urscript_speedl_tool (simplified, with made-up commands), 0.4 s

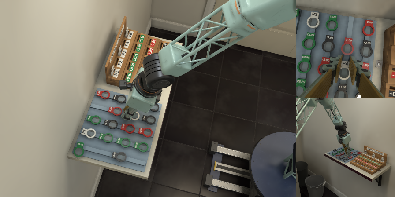R -12 1125 563, -27 96 7, 25 0 97, 22. Base. Camera 1146, 5 87 49, 100 -6 0

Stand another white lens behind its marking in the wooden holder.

speedl(in_tool([-0.001, 0.000, 0.001, 0.00, 0.00, 0.00]), a=5)
rq_move(206)
set_base([0.000, 0.000, 0.000])
